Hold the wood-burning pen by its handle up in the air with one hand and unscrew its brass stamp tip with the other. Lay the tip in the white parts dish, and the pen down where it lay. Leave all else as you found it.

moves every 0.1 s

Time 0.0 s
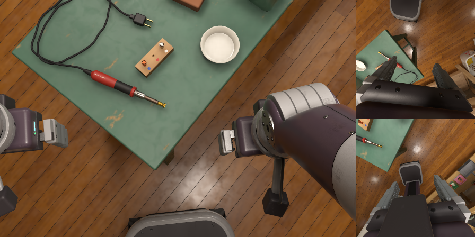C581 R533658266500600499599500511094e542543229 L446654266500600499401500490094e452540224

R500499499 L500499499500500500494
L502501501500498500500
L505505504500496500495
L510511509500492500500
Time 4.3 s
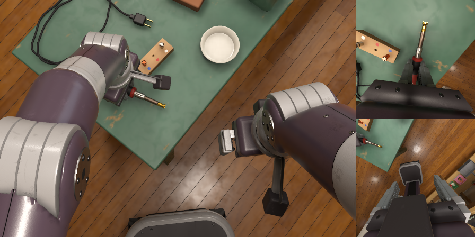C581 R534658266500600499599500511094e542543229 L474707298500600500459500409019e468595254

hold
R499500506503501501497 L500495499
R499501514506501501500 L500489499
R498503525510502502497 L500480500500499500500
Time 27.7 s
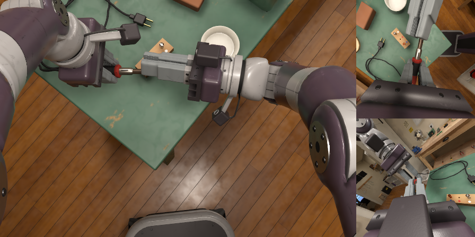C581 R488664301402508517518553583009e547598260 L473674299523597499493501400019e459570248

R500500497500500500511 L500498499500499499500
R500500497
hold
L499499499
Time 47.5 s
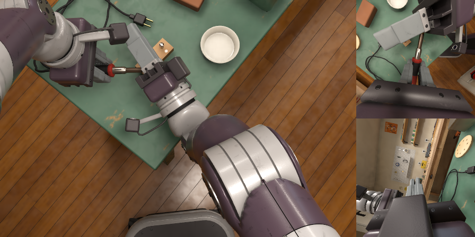C581 R481663316444485581525591534002e521606252 L470675299525597499494501400019e456571248

R491498497506500500500
hold
hold
R494500498501500501500 L507495500501502498500
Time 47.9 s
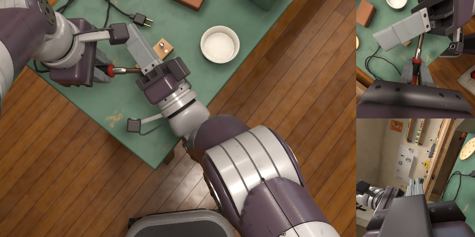C581 R481662316443482580525589538002e521607252 L470675299525597499493501400019e456571248

R496500498 L504496500501502499500
R498500497 L502497500501501500500
R499500496500499500522 L500498500501501501500
R499500496
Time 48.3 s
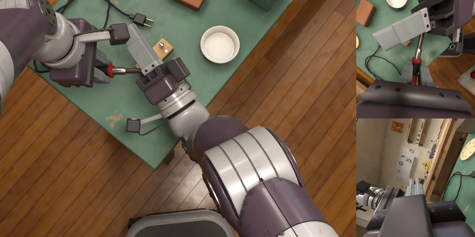C581 R481662315443481580525589539016e521607252 L469675299524597500493501400019e456570248

hold
hold
hold
R501500498499498500500
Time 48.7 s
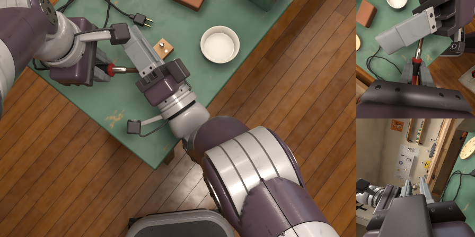C581 R480663315442481579524589538024e521607252 L470675299524597500492502400019e457570248

R502501497496496500500
R503502495493494499500
R504503493491491498500
R504504492489489498500
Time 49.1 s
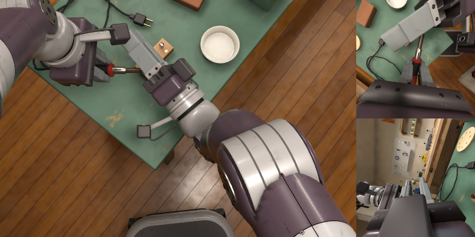C581 R482664313434491575522593531024e525603253 L470675299524597500492502400019e457570248

R504503491488488498500
R504503491487488498500
R505504490487487498500
R505504490487487498500
